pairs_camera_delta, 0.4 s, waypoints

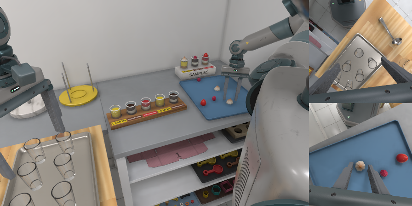R 401 -28 1090, -3 93 37, -96 -13 24, 45. L -258 97 450, 4 83 56, -37 53 -76, 128. Base. Camera 637, -4 -83 -56

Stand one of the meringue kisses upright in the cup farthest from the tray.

R: position x=+1 y=+12 z=+8 rotation rx=-0.3 ry=+0.2 rz=-0.3 | L: position x=+0 y=+0 z=+0 rotation rx=+0.1 ry=+0.0 rz=+0.0 | base forward=+0 left=+0 turn_left=+0.0
